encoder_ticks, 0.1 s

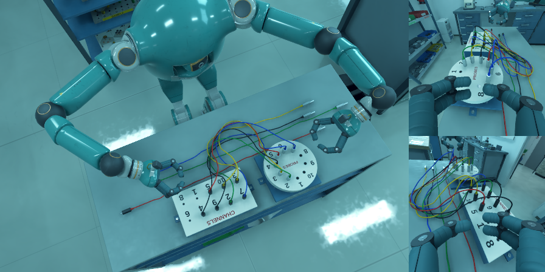R joints 77 91 -39 106 128 -41 37, 587 -199 125, 42 76 -50, 91 -37 19, 17, tips 0 -18 129, 12 17 131, -12 17 131. L joints 95 69 -38 58 130 -86 16, 649 245 149, 11 -85 -52, -99 -8 -8, 17, tips 0 18 129, 12 -17 130, -12 -16 130. Torso joints 334. Base. Camera 863 -158 1121, -37 8 -93, 37 93 -7
2925,3083,1604,3250,3507,1583,2469,17,0,-18,129,12,17,131,-12,17,131,3133,2834,1611,2711,3531,1070,2233,17,0,18,129,12,-17,130,-12,-16,130,334,0,0,2048

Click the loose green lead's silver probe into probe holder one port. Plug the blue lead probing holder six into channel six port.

2992,3100,1576,3247,3449,1473,2517,17,0,-18,130,12,18,131,-12,17,131,3153,2884,1590,2751,3481,1027,2260,17,0,18,130,12,-17,130,-12,-17,130,334,0,0,2048
